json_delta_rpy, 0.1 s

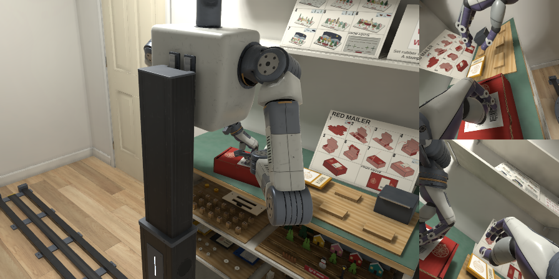R 383 -88 1035, 73 15 -67, 66 12 74, 26, tips 21 33 124, 21 74 125, 4 74 125, -13 73 122, -32 91 109. L 388 50 944, 1 0 -100, -49 87 -1, 0, tips 13 -56 113, 23 -41 122, 2 -48 124, -12 -50 122, -28 -53 109. Base. Camera -679 -656 1590, 69 60 -40, 67 -74 4

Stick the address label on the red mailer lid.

{"right": {"position": {"x": 5.0, "y": -8.8, "z": 4.8}, "rotation": {"roll": -0.3, "pitch": 1.6, "yaw": -0.5}, "grip": 0.26}, "left": {"position": {"x": 7.9, "y": -4.1, "z": 0.0}, "thumb": {"thumb_x": -1.1, "thumb_y": 7.7, "thumb_z": 3.4}, "index": {"index_x": 0.7, "index_y": -4.1, "index_z": 1.6}, "middle": {"middle_x": -0.3, "middle_y": -2.1, "middle_z": 0.7}}}
